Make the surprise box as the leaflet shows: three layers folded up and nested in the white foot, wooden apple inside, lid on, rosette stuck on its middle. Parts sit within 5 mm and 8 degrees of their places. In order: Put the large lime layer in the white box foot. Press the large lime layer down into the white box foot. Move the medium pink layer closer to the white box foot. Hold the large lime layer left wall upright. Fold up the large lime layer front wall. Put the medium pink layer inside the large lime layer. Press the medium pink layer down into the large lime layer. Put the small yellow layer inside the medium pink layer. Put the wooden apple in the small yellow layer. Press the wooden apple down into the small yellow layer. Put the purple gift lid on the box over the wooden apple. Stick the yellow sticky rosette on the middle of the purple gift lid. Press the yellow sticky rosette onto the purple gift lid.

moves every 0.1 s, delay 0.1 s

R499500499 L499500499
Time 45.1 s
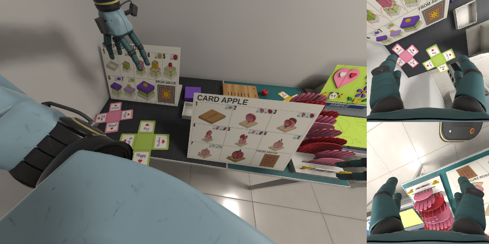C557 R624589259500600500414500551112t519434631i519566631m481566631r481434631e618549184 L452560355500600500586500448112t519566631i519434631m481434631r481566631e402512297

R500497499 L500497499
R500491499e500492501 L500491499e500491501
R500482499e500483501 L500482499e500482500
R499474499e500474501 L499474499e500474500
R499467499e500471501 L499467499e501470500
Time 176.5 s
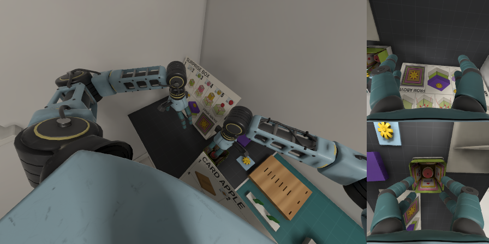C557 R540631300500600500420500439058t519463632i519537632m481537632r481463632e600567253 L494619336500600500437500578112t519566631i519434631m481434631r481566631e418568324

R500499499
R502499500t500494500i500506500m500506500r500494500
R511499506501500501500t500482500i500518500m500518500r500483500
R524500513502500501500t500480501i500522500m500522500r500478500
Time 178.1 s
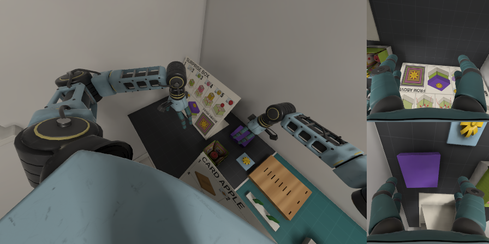C557 R581644326487598514423499436112t518434631i519566631m481566631r481434631e604572246 L494619336500600500437500578112t519566631i519434631m481434631r481566631e418568324

hold
hold
R500500499
hold
R499505500
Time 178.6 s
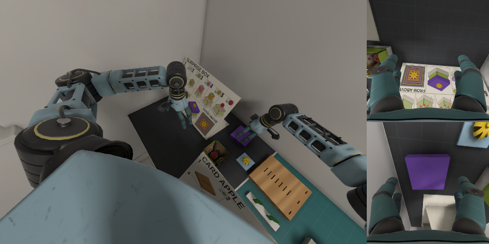C557 R586646329487598516423500436112t518434631i519566631m481566631r481434631e603572246 L494619336500600500437500578112t519566631i519434631m481434631r481566631e418568324

R499514500
R498522500
R498525499
R499524499
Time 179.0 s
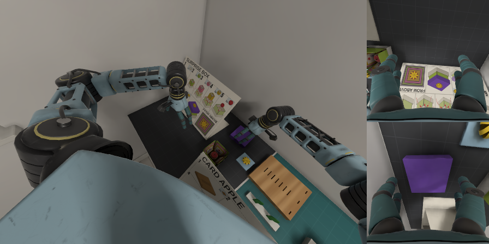C557 R585651329486598516423500436112t518434631i519566631m481566631r481434631e602574247 L494619336500600500437500578112t519566631i519434631m481434631r481566631e418568324

R500522499
R500520499
R499518499
R500514498
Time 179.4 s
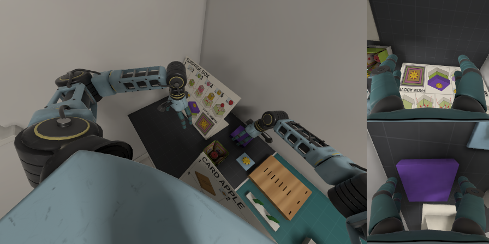C557 R585658329486598516423500436112t518434631i519566631m481566631r481434631e598578248 L494619336500600500437500578112t519566631i519434631m481434631r481566631e418568324

R500508498
hold
R500501499
Rt500513501i500488500m500488500r500512500
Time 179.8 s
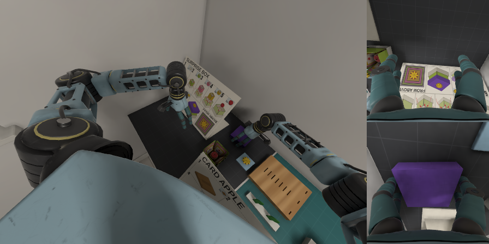C557 R585661329487598516423500436112t518434631i519566631m481566631r481434631e597579249 L494619336500600500437500578112t519566631i519434631m481434631r481566631e418568324

hold
Rt500511500i500489500m500489500r500510500
Rt500498500i500499501m500501500r500498500
Rt500501501i500494503m500496502r500503502
Rt500506502i500489503m500490503r500509503
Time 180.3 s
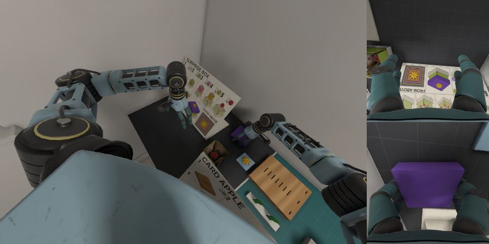C557 R585662329487598516423500436098t518444631i519557631m481557631r481444631e597580249 L494619336500600500437500578112t519566631i519434631m481434631r481566631e418568324

R500494498t500509502i500488503m500489503r500511503
R500486498
R499474498500501500500e511486498
R497460497
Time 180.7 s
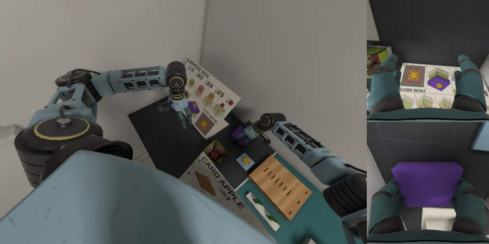C557 R585660329487598516423500436097t518443632i519557632m481555633r481444633e598579248 L494619336500600500437500578112t519566631i519434631m481434631r481566631e418568324

R488454491500501500500
R474454482500502500500
R461460473
R452466466499503501500
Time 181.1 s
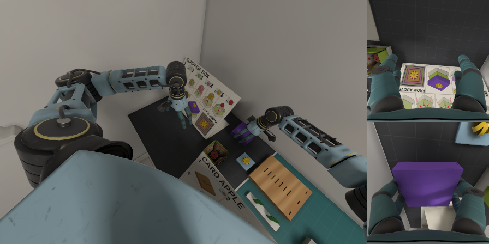C557 R583649328487598517423501437097t518443632i519557633m481555633r481444633e604572245 L494619336500600500437500578112t519566631i519434631m481434631r481566631e418568324

R452472466499503501500
R458478470e507491494
R469484478
hold
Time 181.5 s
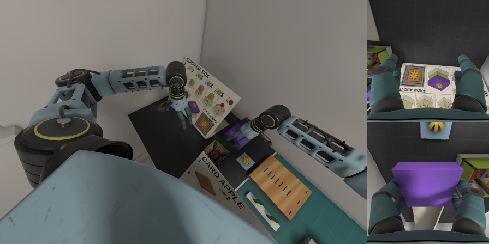C557 R567637317488598517420501440097t518443632i519557633m481555633r481444633e608569241 L494619336500600500437500578112t519566631i519434631m481434631r481566631e418568324

R492496494
R497498497500500500500
hold
R500499498500500500500
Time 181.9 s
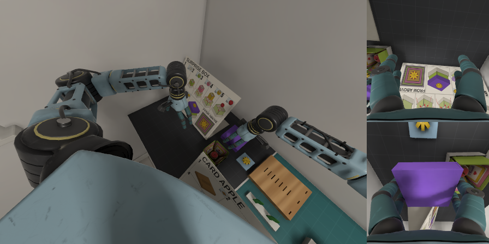C557 R563635314488598517420500440097t518443632i519557633m481555633r481444633e609568241 L494619336500600500437500578112t519566631i519434631m481434631r481566631e418568324

R498500497500500501500
R488500490500500502500
R476501481501500504500
R462501471502500507500
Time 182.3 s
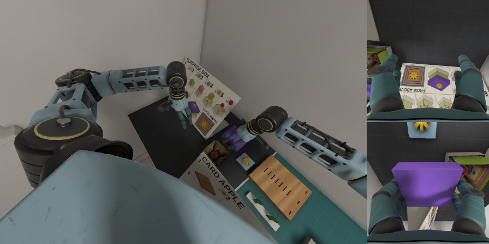C557 R562635314487598517420500440097t518443632i519557633m481555633r481444633e609568240 L494619336500600500437500578112t519566631i519434631m481434631r481566631e418568324

R454502465502500509500
R456503466502500508500
R463505472501500506500
R475509482
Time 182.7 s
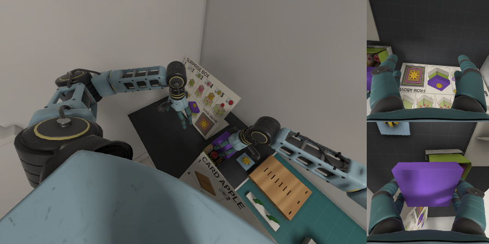C557 R549636304480596519420495440097t518443632i519557633m481555633r481444633e610571237 L494619336500600500437500578112t519566631i519434631m481434631r481566631e418568324

R484513490
R489511496
R490506499
R490502500
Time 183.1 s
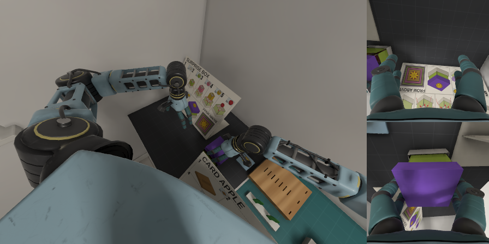C557 R542639300477595519420493440097t518443632i519557633m481555633r481444633e609574237 L494619336500600500437500578112t519566631i519434631m481434631r481566631e418568324

R490500500
hold
hold
R498501499500500497500
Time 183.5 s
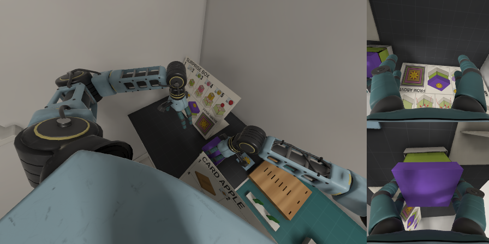C557 R539640300477595519420493440097t518443632i519557633m481555633r481444633e607575239 L494619336500600500437500578112t519566631i519434631m481434631r481566631e418568324

R498503499499500494500
R498504499499500492500
R498504499499500492500
R501504499500500493500
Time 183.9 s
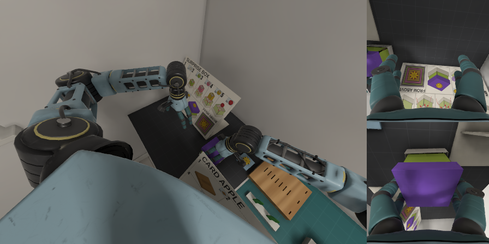C557 R538641300481597518420496440097t518443632i519557633m481555633r481444633e606575241 L494619336500600500437500578112t519566631i519434631m481434631r481566631e418568324

R504505498500500496500t500508502i500489502m500492501r500508501
hold
hold
hold
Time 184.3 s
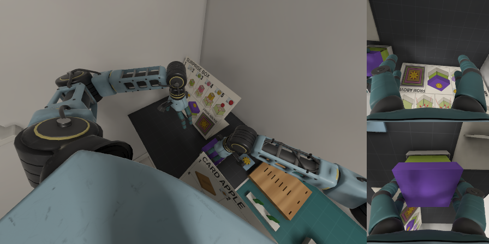C557 R539642300487598518420500440097t518444632i519557632m481556633r481445633e605575243 L494619336500600500437500578112t519566631i519434631m481434631r481566631e419568324

hold
hold
R500503499
R500506499
R500508499
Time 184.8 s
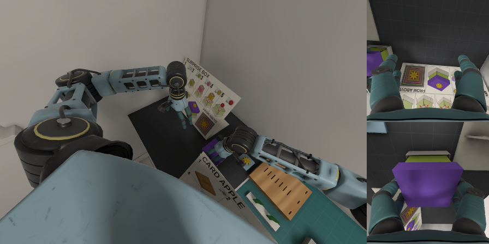C557 R539643300487598518420500440097t518444632i519557632m481556632r481445633e605575242 L494619336500600500437500578112t519566631i519434631m481434631r481566631e419568324

R501509499
R501509499
R501509499t500506501i500491502m500493501r500505501
R500506499t500502501i500497501m500498501r500502501
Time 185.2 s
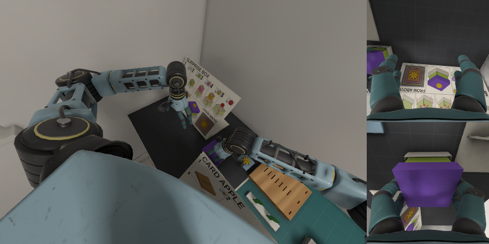C557 R540646300487598518420500440097t518444632i519557632m481556632r481445633e604577242 L494619336500600500437500578112t519566631i519434631m481434631r481566631e419568324

Rt500499500i500501500m500501500r500499500
Rt500497500i500503500m500503500r500497500
Rt500496500i500504500m500504500r500496500
Rt500493500i500505500m500507500r500493500
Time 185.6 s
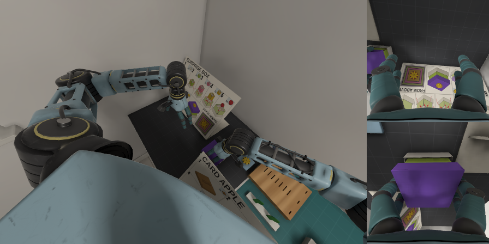C557 R540647300487598518420500440104t518441632i519561632m481559632r481442633e604577242 L494619336500600500437500578112t519566631i519434631m481434631r481566631e419568324

Rt500493499i500505499m500506499r500494499
Rt500496499i500504499
R500498498i500502499m500502499r500498498
R500487498r500498499
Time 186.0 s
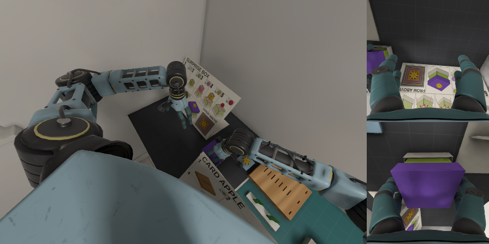C557 R539647300487598518420500440112t518434631i519566631m481565632r481436632e604577242 L494619336500600500437500578112t519566631i519434631m481434631r481566631e418568324

R501475499t500506500i500494500m500495500r500504499
R504465499499500500500t500512500i500488500m500488500r500511500e506482503
R509461498498500499500t500511500i500488500r500511500
R523462495497501498500t500511500i500489500m500490500r500511500
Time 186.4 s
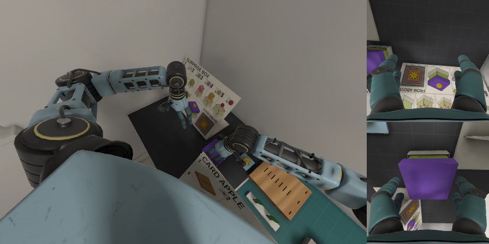C557 R540639300487598518420500440100t518442631i519558631m481558632r481442632e605575242 L494619336500600500437500578112t519566631i519434631m481434631r481566631e418568324

R538465493495501497500t500511500i500489500m500490500r500511500
R552472491494501496500t500511500i500488500m500489500r500511500
R559481490493501495500t500511500i500489500m500490500r500511500
R560500490493502495500t500511500i500489500m500490500r500511500
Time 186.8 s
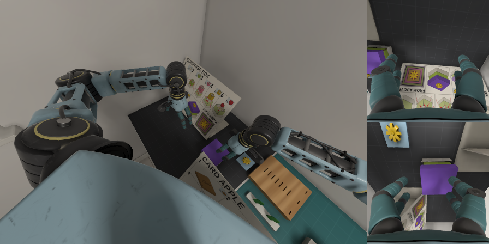C557 R550630299490599514419500441077t519454631i519547631m481548632r481453632e611567238 L494619336500600500437500578112t519566631i519434631m481434631r481566631e419568324

R557520491492502494500t500511500i500489500m500489500r500511500
R553536491492502494500t500505500i500489500m500489500r500511500
R550543491493502495500t500505500i500495500m500496500r500505500
R542541492495502496500i500496500m500495500r500504500
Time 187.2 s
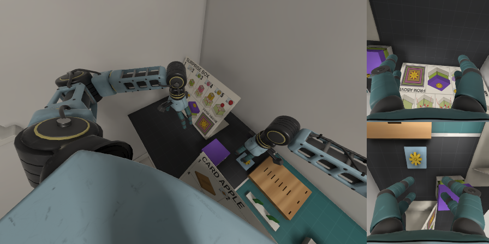C557 R570635296496600504418499442051t519467632i519533631m481534632r481467632e614566231 L494619336500600500437500578112t519566631i519434631m481434631r481566631e418568324

R534533493497501496500t500504499i500495499m500495499r500505499
R521521495498501497500t500501500i500498500m500497500r500502500
Rm500498500r500501500
hold
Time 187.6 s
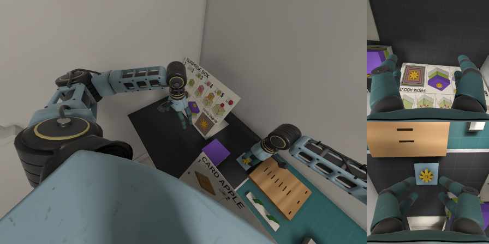C557 R581645294500600500417500444044t519470631i519530631m481530631r481470631e615569228 L494619336500600500437500578112t519566631i519434631m481434631r481566631e418568324

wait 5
R499499499
hold
hold
R500510499t500501500i500499500r500501500
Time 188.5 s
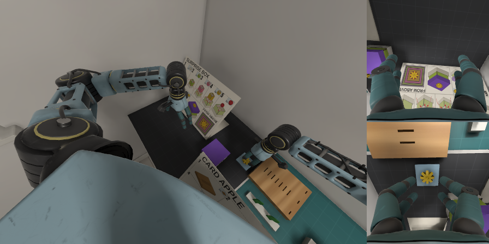C557 R581646294500600500417500444045t519469632i519530631m481530631r481470631e615569228 L494619336500600500437500578112t519566631i519434631m481434631r481566631e418568324

R500520499e497505504
R500528499
R500529500
R500525499
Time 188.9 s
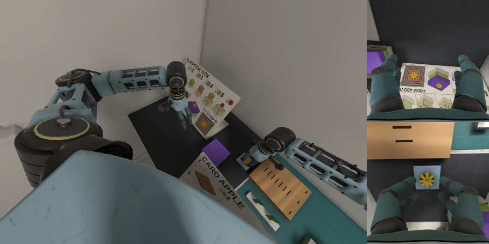C557 R581652294500600500417500444044t519470632i519530631m481530631r481471631e614570229 L494619336500600500437500578112t519566631i519434631m481434631r481566631e418568324

R500520499
R500516499
R500514499
hold
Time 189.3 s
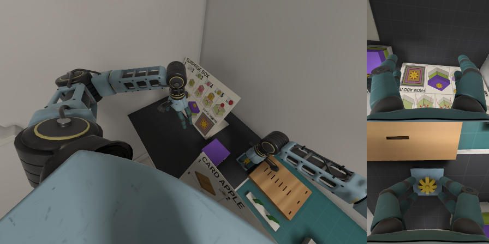C557 R581658294500600500417500444044t519470632i519530631m481530631r481471631e612573230 L494619336500600500437500578112t519566631i519434631m481434631r481566631e418568324

R500505499
hold
Rt500507500i500494500m500493500r500507500
Rt500513500i500488500m500487500r500513500
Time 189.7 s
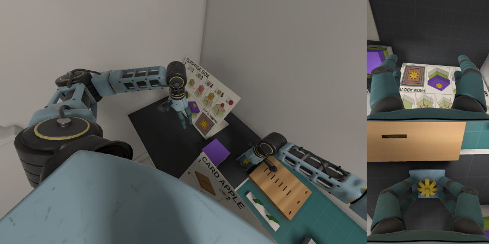C557 R581661294500600500417500444043t519470632i519529631m481530631r481471631e612575231 L494619336500600500437500578112t519566631i519434631m481434631r481566631e418568324

Rt500513500i500487500m500487500r500513500
R500500499t500512500i500487500m500487500r500512500
Rt500502498i500498498m500498498r500503498
Rt500502498i500494497m500495497r500506497
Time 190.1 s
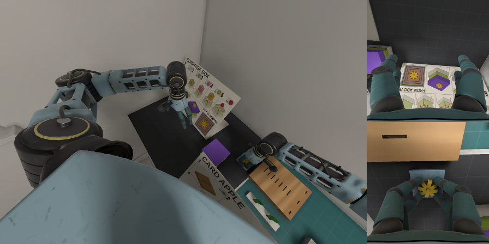C557 R581660294500600500417500444020t519483632i519518632m481518632r481482632e612575231 L494619336500600500437500578112t519566631i519434631m481434631r481566631e418568324

R500500499r500506496
R500495499i500495498r500505498
R500489499t500502499
R500479499r500505498
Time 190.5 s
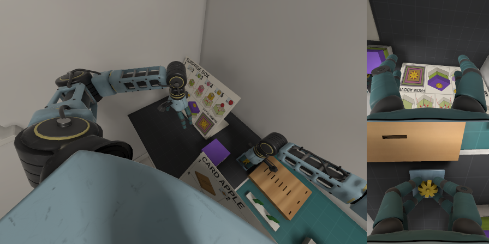C557 R581660294500600500417500444020t519482631i519518631m481518630r481482631e612574230 L494619336500600500437500578112t519566631i519434631m481434631r481566631e418568324

R499470499
R497456500500499500500
R492445501
R478443503
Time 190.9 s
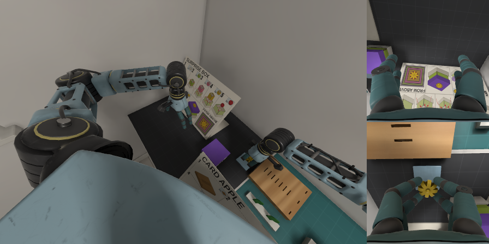C557 R581650294500600501417501444020t519482630i519518630m481518630r481482630e613571229 L494619336500600500437500578112t519566631i519434631m481434631r481566631e418568324

R463448505500499500500e498481518
R447459507499498500500e490488530
R438470508499498500500e483494538
R432485510499498500500
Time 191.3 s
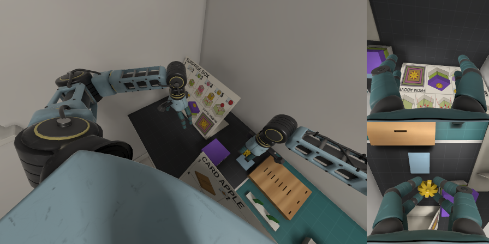C557 R569634296500600501418501442020t519482630i519518630m481518630r481482630e614565233 L494619336500600500437500578112t519566631i519434631m481434631r481566631e418568324

R431497510500498501500
R435506509
R444511507500499501500
R459516504
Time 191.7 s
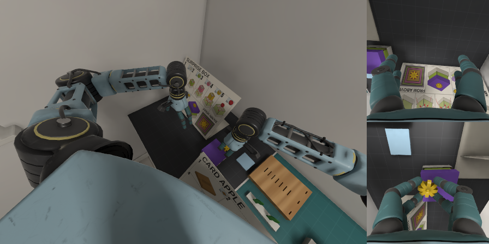C557 R550632299500600500419500441020t519482630i519518630m481518630r481482630e605567247 L494619336500600500437500578112t519566631i519434631m481434631r481566631e419568324

R475519502
R488515500
hold
hold
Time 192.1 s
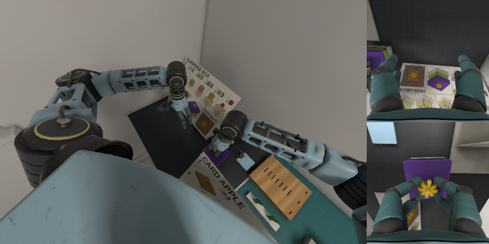C557 R539638301500600500420500441020t519482630i519518630m481518630r481482630e598571253 L494619336500600500437500578112t519566631i519434631m481434631r481566631e419568324

hold
hold
R501503499500492500500
R501506498500486500500
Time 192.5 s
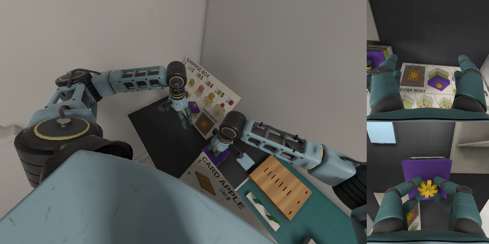C557 R539638301500600500420500440020t519482630i519518630m481518630r481482630e598571253 L494619336500600500437500578112t519566631i519434631m481434631r481566631e419568324

R502508498500484500500
R502508498501487500500
hold
Ri500497499m500497499r500504499
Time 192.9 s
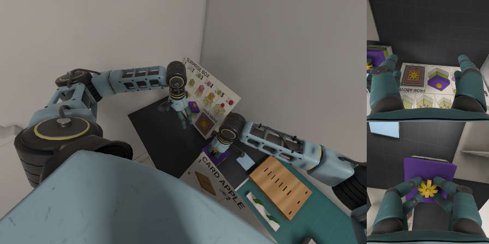C557 R539641300500600500430500428020t519482630i519518630m481518630r481482630e598572253 L494619336500600500437500578112t519566631i519434631m481434631r481566631e419568324

R500501498500499500500t500501500i500499500m500499500r500501500
Rt500499500i500501500m500501500r500499500
Rt500496500i500503500m500504500r500497500
Rt500494500i500505500m500506500r500495500
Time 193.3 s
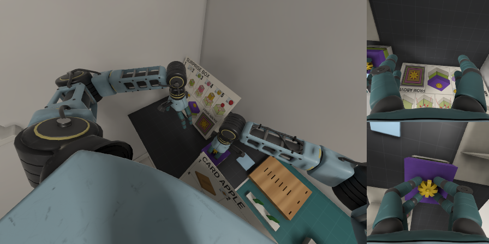C557 R539641300500600500432500427022t519481630i519519630m481519630r481481630e598572253 L494619336500600500437500578112t519566631i519434631m481434631r481566631e419568324

R501501499t500489500i500511500m500511500r500489500
Rt500489501i500512501m500512501r500488501
Rt499490501i500511501m500511501r500488501
R501500499t499493501i500509501m500508501r500491501
